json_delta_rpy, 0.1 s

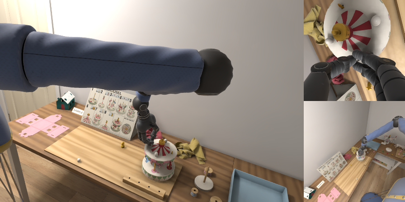R 752 -260 949, 34 -6 -94, -93 16 -34, 0, tips 0 -7 175, 15 4 177, -15 7 177. Base. Camera 16 -803 1645, 71 54 -45, 65 -76 10

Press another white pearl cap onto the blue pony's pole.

{"arm": {"position": {"x": 1.4, "y": 0.0, "z": 4.5}, "rotation": {"roll": 1.5, "pitch": 1.9, "yaw": 0.3}, "grip": 0.12, "thumb": {"thumb_x": 0.0, "thumb_y": -5.5, "thumb_z": -0.2}, "index": {"index_x": 0.0, "index_y": 4.8, "index_z": 0.0}, "middle": {"middle_x": 0.0, "middle_y": 4.4, "middle_z": 0.0}}}
